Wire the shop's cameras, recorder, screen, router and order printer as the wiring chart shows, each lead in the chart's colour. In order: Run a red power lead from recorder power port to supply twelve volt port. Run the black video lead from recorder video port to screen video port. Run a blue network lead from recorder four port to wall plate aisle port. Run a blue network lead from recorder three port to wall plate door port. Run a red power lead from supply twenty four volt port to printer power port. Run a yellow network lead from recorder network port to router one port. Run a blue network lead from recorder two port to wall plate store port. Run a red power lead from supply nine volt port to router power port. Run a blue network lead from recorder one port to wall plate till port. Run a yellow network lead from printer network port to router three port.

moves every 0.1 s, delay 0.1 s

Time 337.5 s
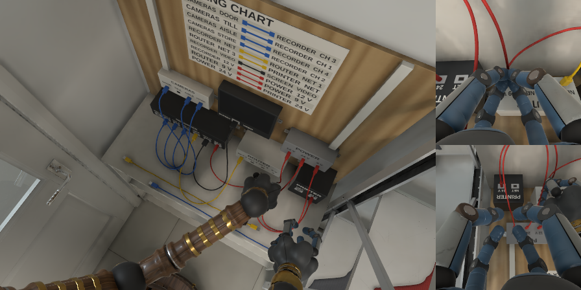C569 R562753275532572561462451578029t500476679i525500679m500524679r476500679e485765169 L545793322524588540407533483000t500509679i509500680m500491679r491500680e439742239

hold
hold
L498499499
L499499500
L501500504
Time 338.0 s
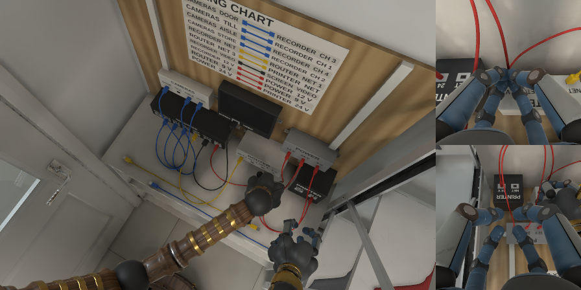C569 R562753275532572561462451578029t500476679i525500679m500524679r476500679e485765169 L547793322524588540407533483000t500509679i509500680m500491679r491500680e441740240

L503500507
L503500508
L502498507
L501498504
L500498502
